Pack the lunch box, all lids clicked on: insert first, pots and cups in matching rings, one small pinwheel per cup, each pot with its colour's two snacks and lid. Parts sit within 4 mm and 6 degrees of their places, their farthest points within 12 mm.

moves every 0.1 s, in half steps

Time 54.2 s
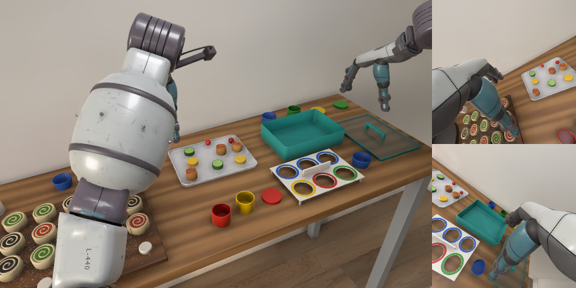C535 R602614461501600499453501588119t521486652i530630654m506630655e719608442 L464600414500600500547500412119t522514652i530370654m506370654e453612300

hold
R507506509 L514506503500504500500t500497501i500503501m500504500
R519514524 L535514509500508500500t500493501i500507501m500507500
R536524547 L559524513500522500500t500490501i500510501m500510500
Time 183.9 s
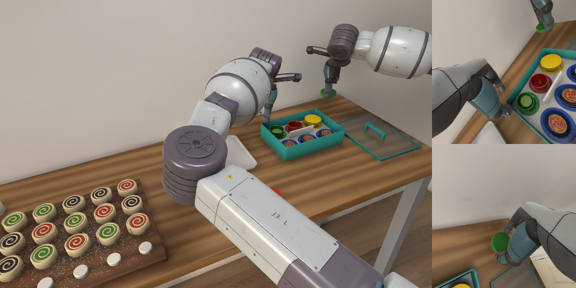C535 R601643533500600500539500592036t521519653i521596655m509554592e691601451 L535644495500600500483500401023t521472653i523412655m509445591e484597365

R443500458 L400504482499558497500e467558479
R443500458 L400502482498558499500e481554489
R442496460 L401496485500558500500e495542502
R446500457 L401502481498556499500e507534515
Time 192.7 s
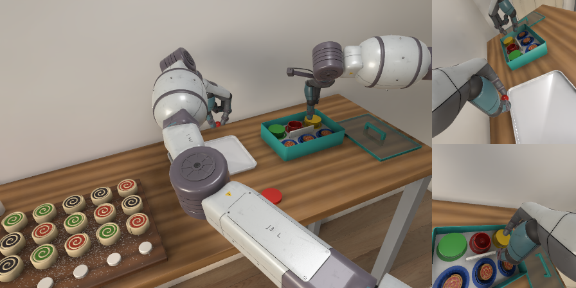C535 R578644496500600500523500597023t521528653i522589654m509554592e686596451 L497645489500600500415500447006t522462653i524425655m509446584e487612371

R616500515500478500500 L620486516501450498500e465486462
R624498516500478500500 L634496519501446498500e479482475
R627500519500478500500 L635500520503446499500e491472484
R621500519499478502500 L635500522503448499500e508462501
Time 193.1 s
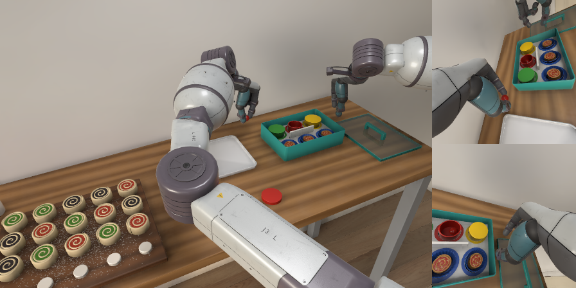C535 R603644500501600500506500600023t521528653i522589654m509554593e713600443 L523643492499600499441499419006t522462653i524425655m509446584e483607366

R613504516497480501500 L631502520503448499500e523452513
R592506510498486499500 L631506520503448499500e538444525
R565506509 L629508520503448499500e551440534
R537510505500498500500 L609524517503458499500
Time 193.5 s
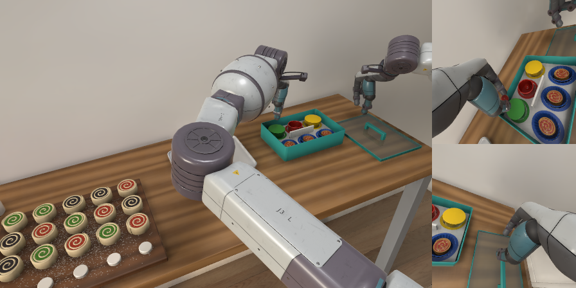C535 R621645502500600500496500600023t521528653i522589654m509554593e732605434 L548643496500600499470499404006t522462653i524425655m509446584e491595371

L580536514502474501500
R499500502 L543536510500488500500
L516534502
L503522499
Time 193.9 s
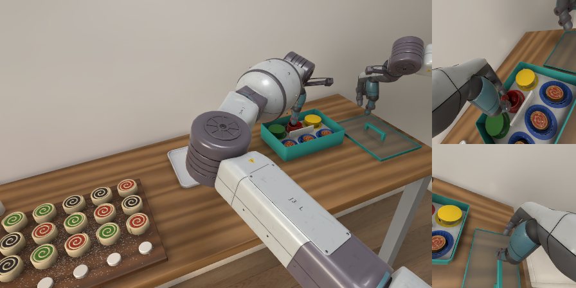C535 R625646503500600499495501600023t521528653i522589654m509554593e733606433 L562650499500600499487499401006t522462653i524425655m509446584e497595376

hold
L500502500
hold
Lt501496499m500500501
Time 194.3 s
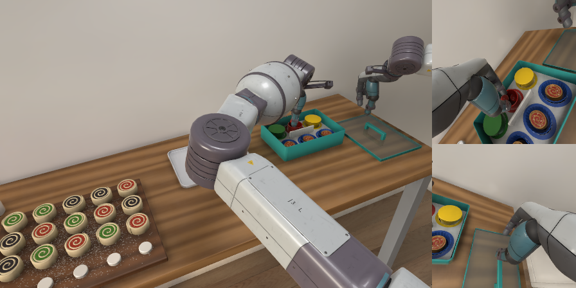C535 R625646502500600500496500600023t521528653i522589654m509554593e733606433 L563652499500600499487499401006t522462653i524425655m509446584e496596376

L499502502t500498500i500502500
L501502503t499500500i500499500m500500499
Lt500501500m500500499
L502502501
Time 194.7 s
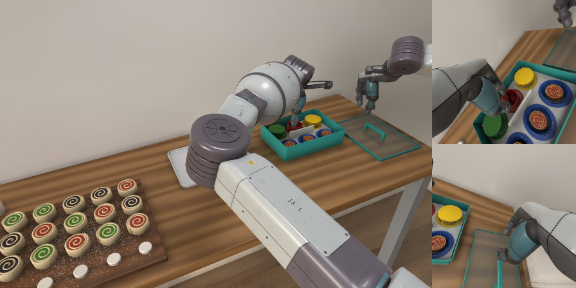C535 R624646502500600499496501600023t521528653i522589654m509554593e733606433 L563653499500600499487499401007t521463653i524424655m509446584e497596376

L500504500t501501500i500499500
Lt501502500i500498500
L498494499t500505500i499494500m500500501e501492498
L499480497t500508500i499490500m500501504e500482494
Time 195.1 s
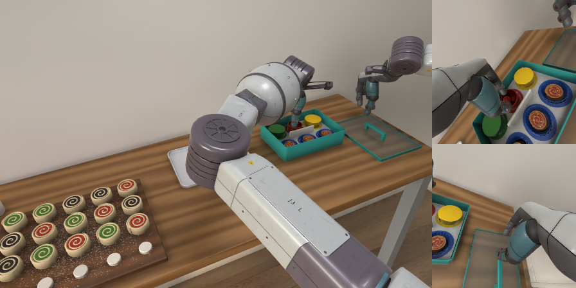C535 R624646503500600499496501600023t521528653i522589654m509554593e733606433 L563653499500600499487499401011t522466653i524422655m509446584e497596376

L492468480t499510500i498488500m500500506
L484460456t500511500i499489499m500500506
L472464426t500511500i499489499m500500503
L460476400t500512500i499489500m500500503e431476421
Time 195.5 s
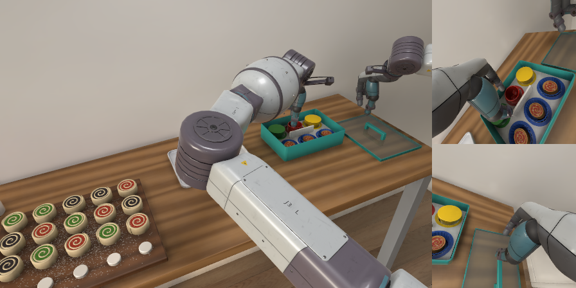C535 R625646503500600499496501600023t521528653i522589654m509554593e733606433 L560646493500600500487500401028t521476653i522409655m509446591e490591369

L455488385t500512500i499489500m500499502e423482408
L457496380t500510500i500490500e425488402
L457502380498500499500t500505500i500494500e432496402
L456502382e437500400
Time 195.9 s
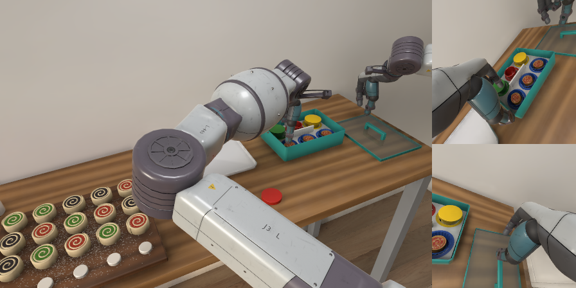C535 R624646502500600499495501600023t521528653i522589654m509554593e733606433 L550644466500600501487501401050t521490653i521395655m509445593e475588349

L456500382e440506397
L455500379e447508395
L455504379e450510388
L456510382e455514385
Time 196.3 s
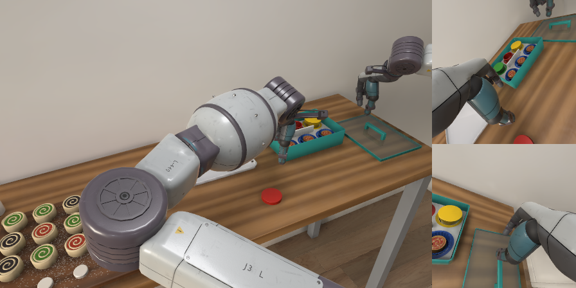C535 R624646502500600499495501600023t521528653i522589654m509554593e733606433 L541644441500600501487501401050t521490653i521394655m509445593e463590326

L459524391
L463544403
L474554431
L488552464
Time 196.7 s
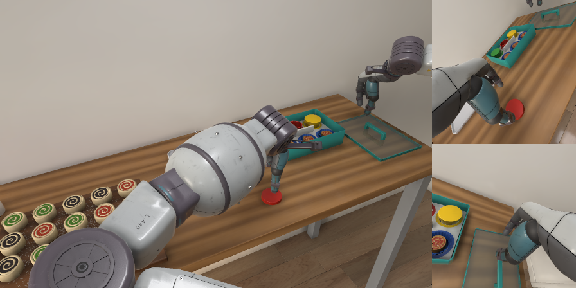C535 R624645502500600500495500600023t521528653i522589654m509554593e733606433 L533652421500600501487501401050t521490653i521394655m509445593e456597306

L496536488
L499518497e499502497
Le503494503
hold
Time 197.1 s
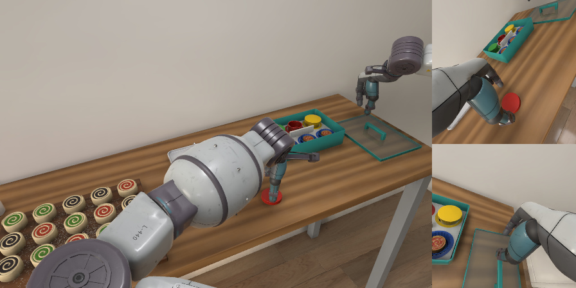C535 R624646503500600499496501600023t521528653i522589654m509554593e733605433 L533657419500600500487500401050t521490653i521394655m509445593e455599304

hold
hold
R477500500500502500500t500497500i500502500 L500518500t500497500i500501500
R450500497500508500500t500493500i499506500 L500534500t500494500i500505500
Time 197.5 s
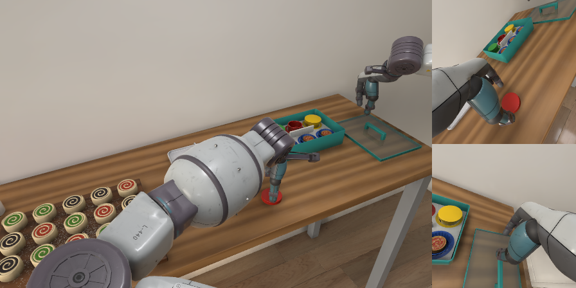C535 R623646502500600499496500600023t521528653i522589654m509554593e732605434 L533658419500600500487500401050t521490653i521394655m509445593e455599305

R419500496500518500500t500491500i499508500 L498538499i500508500
R393500495501530498500e388470557 L497532501t500496500i500504500
R379500494501536498500e363462558 L499526502t500496500i500504500
R375500492501538498500 L500520500i500504500e499506502
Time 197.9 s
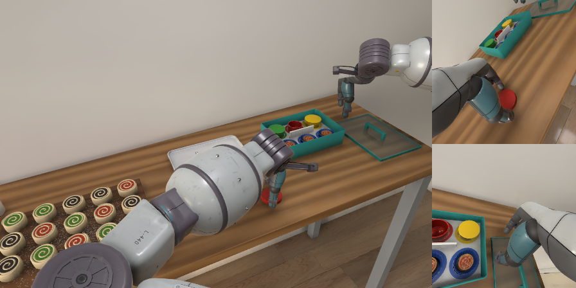C535 R603646501500600500515500599036t521519653i521597654m509554593e711600444 L533665419500600500487500401041t521484653i521401655m509445593e455602305

R375500492500538500500 L499512497t500496500e499502497
R375502492500538500500 Lt500499500i500502500e501498498
R381508494501536498500 Lt500497500i500505500m500500497
R391518494501532498500e361488513 Lt500497500i501506500m500501496
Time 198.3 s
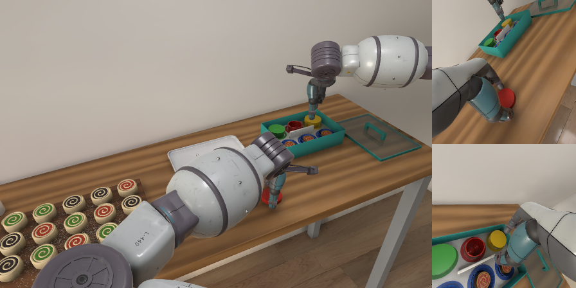C535 R580646500500600499539501592036t521519653i521597654m509554593e678596452 L533666419500600500487500401037t521481653i521402655m509445593e454602305

R420520496500522500500e402474500
R455524496502510501500 Lt501496499i501506499m500500496
R484516498 Lt500496499m500500496
hold
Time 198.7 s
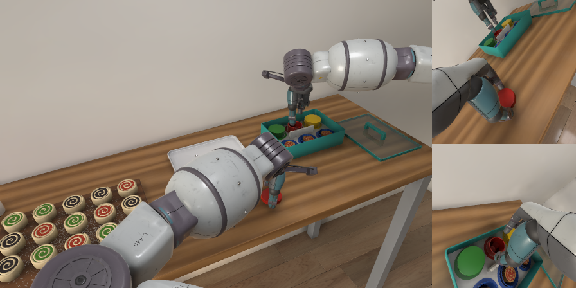C535 R565650499501600500551500586036t521519653i521597654m509554593e664593452 L533666419500600501487501401035t521480653i521404654m509446587e454602305

R499500502500500500500 L502504501t500497500m500500498
Lt500496500
hold
R500502500
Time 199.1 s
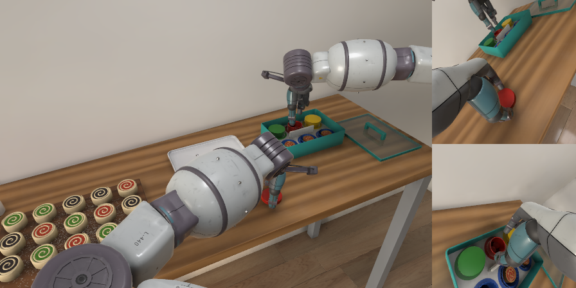C535 R565650499501600500551500586036t521519653i521597654m509554593e664593452 L533666419500600500488500401035t521480653i521405654m509446585e454602305

R502514501 L500504500
R500528500
R500534500
R499530502
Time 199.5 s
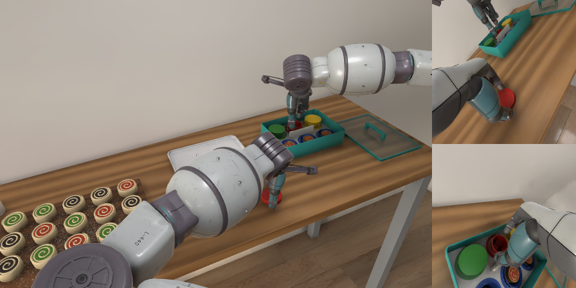C535 R565654499501600500551500586036t521519653i521597654m509554593e664595453 L533666419500600500488500401035t521480653i521405654m509446585e455602305

R499524502
R500520500
R500512500
hold
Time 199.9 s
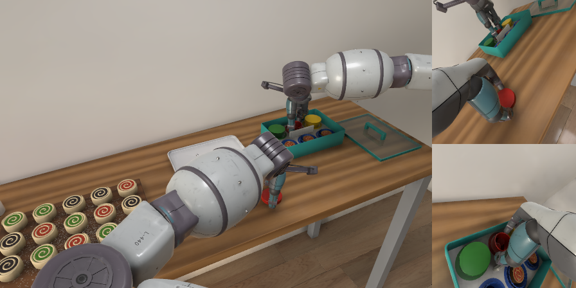C535 R565659499501600500551499586036t521519653i521597654m509554593e664597453 L533666419500600500488500401035t521480653i521405654m509446585e455602305

hold
Rt500503500i500498500
Rt500506500i501495500
hold
Rt500504500i500495500
Rt500499500i499500500
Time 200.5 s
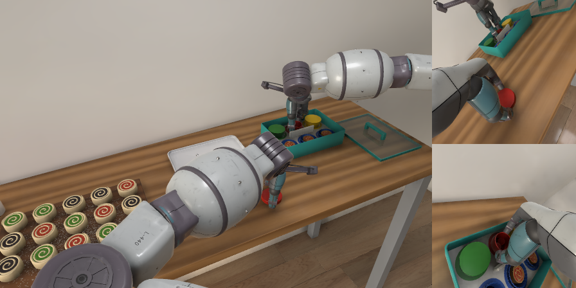C535 R565659499501600500551500586030t521524653i522593655m509554593e664597453 L533666419500600500488500401035t521480653i521405654m509446585e455602305

Rt500502500i500497500m500500499
Rt500503500m500500496
Rt500504500i500496500
R500500500500502500500t501505500i501496500m500500496 Lt501497500i500504500
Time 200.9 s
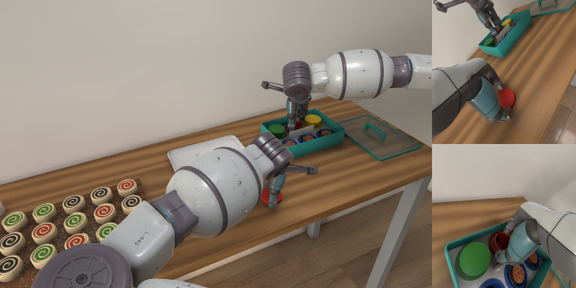C535 R565659499501600500551500586029t521524653i522592655m509554590e664597453 L533666419500600500488500401035t521480653i521405654m509446585e455602305

R500500500500504500500m500500496
R500502500500506500500i501495499
R500502500500510500500m500500497
R500502500500516500500e482482496 Li500503500
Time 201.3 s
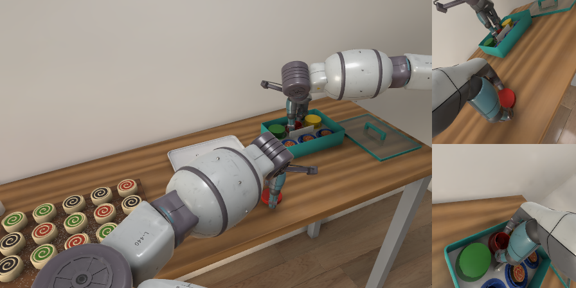C535 R565659499500600500554500584029t522524653i522592655m509554586e663598453 L533666419500600500487500401035t521480653i521405654m509446585e455602305

R497502501498520499500e473470492 Lt501498500m500500501
R497500501498522499500 Li500502500m500500502
R500502500500520500500e476486495
R500502500500516500500 Lt500499500m500500502
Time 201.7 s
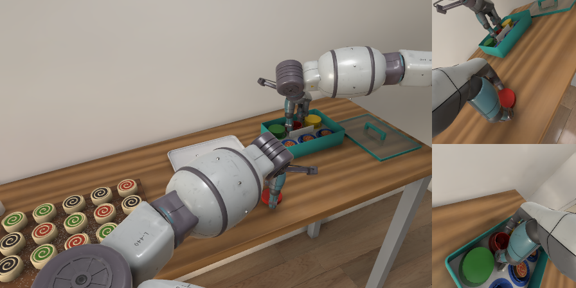C535 R565659499500600500567500574029t522524654i522591654m509554584e658593452 L533666419500600500487500401035t522481653i521405655m509446587e454602305

R502500501 Lt500498500m500500502
hold
Lt500497500
Li500503500
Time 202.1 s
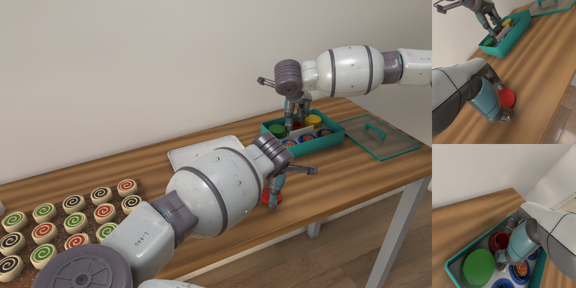C535 R565659499500600500570500572029t522524654i522591654m509554584e657593452 L533666419500600500487500401035t522481653i521405655m509446588e454602305

Lm500500499
hold
hold
Li500502500
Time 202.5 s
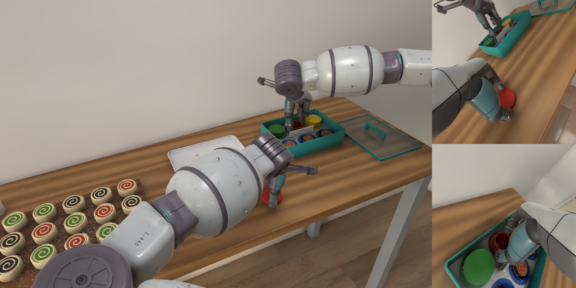C535 R565659499500600500570500572029t522524654i522591654m509554584e657593452 L533666419500600500487500401035t522481653i521405655m509446588e454602305

R502500501 Lt500498500
Re501492498 Lm500500501
hold
Lt500499500m500500502
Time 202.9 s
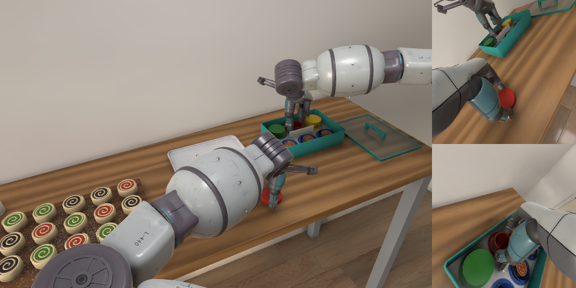C535 R565659499500600500570500572029t522524654i522591654m509554584e657592452 L533666419500600500487500401035t522481653i521405655m509446588e454602305

Rt500504499i500497500 Li500501500
Rt500501500i500499500 Lm500500502
Rt500499500i500501500
hold
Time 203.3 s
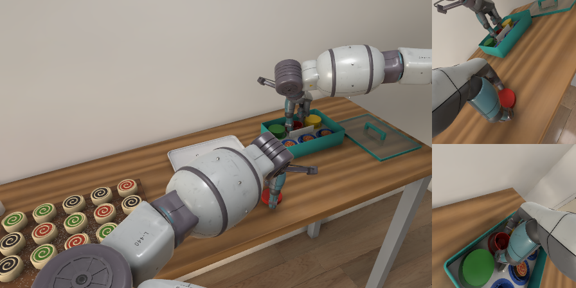C535 R565659499500600500570500572030t522523654i522592655m509554584e657592452 L533666419500600500487500401035t522481653i521405655m509446590e454602305

Rt500499500i500501500 Lt500498500i500502500
Rt500499500i500501500
Rt500496500i500503500 Lm500500499
Rt500497500
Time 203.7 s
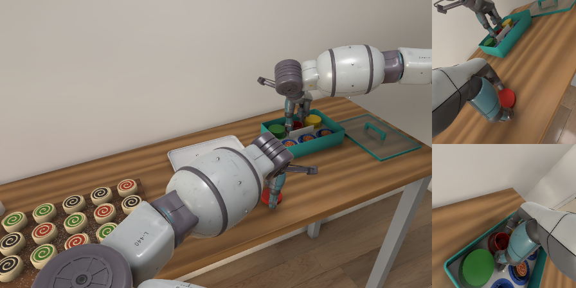C535 R565659499500600500570500572032t522522654i522594655m509554584e657592452 L533666419500600500487500401035t522481654i521405655m509446590e454602305

Rm500500503
Rm500500505
Rm500500506
Rm500500505
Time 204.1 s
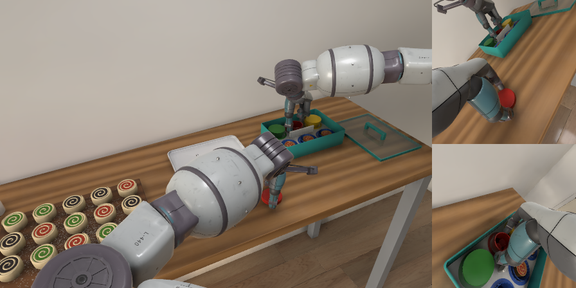C535 R565659499500600500570500572035t521520654i522596655m509554589e657592452 L533666419500600500487500401035t522481654i521405655m509446590e454602305

R499500502 Lm500500501
R499498502500496500500m500500502
R500494500500492500500 Lt500499500
R500484500500490500500 Li500501500
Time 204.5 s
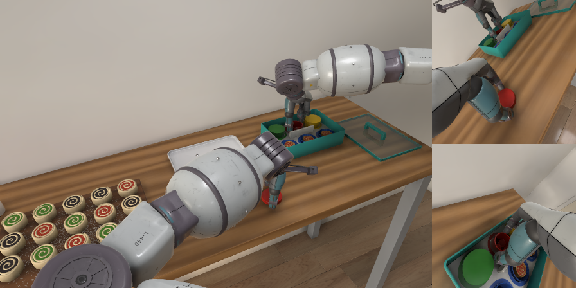C535 R565658499500600500568500574035t522519654i522596655m509554592e658591452 L533666419500600500487500401035t522481654i521405655m509446590e454602305

R500472500500488500500
R502458501
R513446499
R548438496500504500500
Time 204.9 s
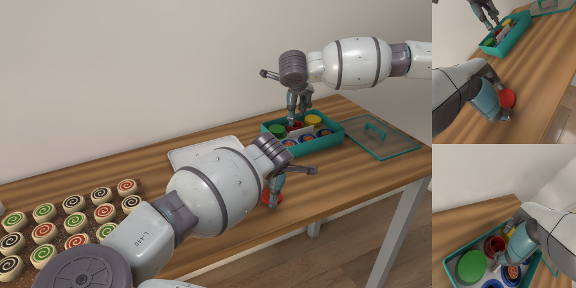C535 R566650499500600500564500577035t522519654i522596655m509554592e660587451 L533666419500600500487500401036t522481654i521405655m509446590e454602305

R588440492500510500500 Lt499498500i500502500
R619460490500512500500 Lm500500499
R632482489500512500500e618492486
R632498489498512499500e615500483
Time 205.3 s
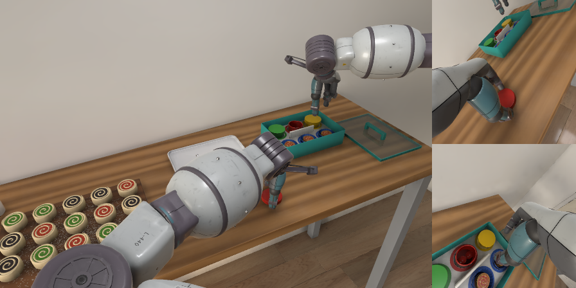C535 R585641497500600501568499573035t522519654i522596655m509554592e681584448 L533666419500600500487500401036t521481654i521405655m509446590e454602305

R624502488498512499500e605508481
R595508490498510499500e583512484 Lt500498500
R564510494 Li500501500
R531508497 Lm500500501
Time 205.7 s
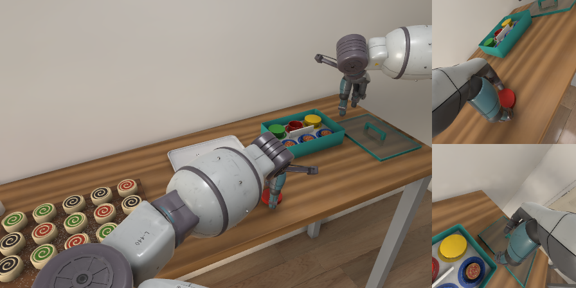C535 R609642495499600500574500568035t522519654i522596655m509554592e700586445 L533666419500600500488500401036t521481654i521405655m509446590e455602305

Lt500499500
hold
hold
R475502504498498499500t500499500i500502500 Lm500500501
